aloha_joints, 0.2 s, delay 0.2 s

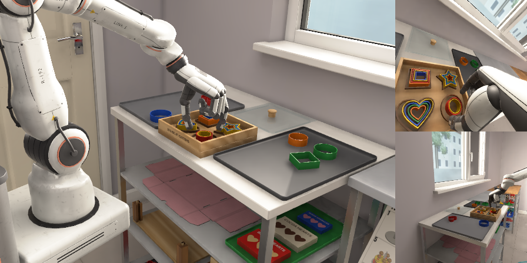R joints 2 -16 132 -55 53 60, 489 -107 923, 1 -1 -100, 62 -79 1, 44, tips 22 21 177, 21 110 178, 9 62 102, -14 57 89, -31 57 79. Torso joints 384. Base. Camera -435 -804 1391, 72 57 -39, 63 -78 3
[0.042, -0.275, 2.295, -0.954, 0.923, 1.045, 0.32, 0.022, 0.021, 0.177, 0.021, 0.110, 0.178, 0.009, 0.062, 0.102, -0.014, 0.057, 0.089, -0.031, 0.057, 0.079, 0.384, 0.000, 0.000, 0.000]

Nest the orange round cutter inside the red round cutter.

[0.142, -0.151, 2.158, -0.905, 0.872, 0.955, 0.31, 0.022, 0.022, 0.177, 0.021, 0.111, 0.178, 0.009, 0.062, 0.105, -0.014, 0.057, 0.093, -0.030, 0.057, 0.082, 0.384, 0.000, 0.000, 0.000]
